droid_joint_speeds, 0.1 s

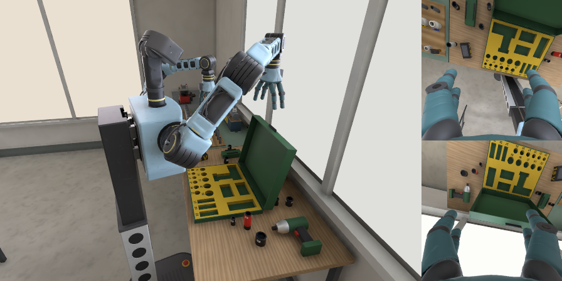R joints 143 9 -127 63 -34 97 130, 492 -74 533, 0 0 -100, 0 100 0, 112, tips 19 -66 131, 19 66 131, -19 66 131, -19 -66 131. L joints 150 65 -124 120 121 -98 140, 368 260 431, 0 0 -100, 0 -100 0, 112, tips 19 66 131, 19 -66 131, -19 -66 131, -19 66 131. Torso joints 776. Base. Camera -88 -810 812, 36 82 -45, 91 -40 -1

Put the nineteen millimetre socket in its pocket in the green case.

[0.02, 0.03, 0.00, 0.05, 0.00, -0.01, 0.01, 0.00, 0.000, 0.000, 0.000, 0.000, 0.000, 0.000, 0.000, 0.000, 0.000, 0.000, 0.000, 0.000, 0.01, 0.00, 0.01, 0.02, 0.01, 0.00, 0.02, 0.00, 0.000, 0.000, 0.000, 0.000, 0.000, 0.000, 0.000, 0.000, 0.000, 0.000, 0.000, 0.000, 0.000, 0.158, -0.017, 0.19]
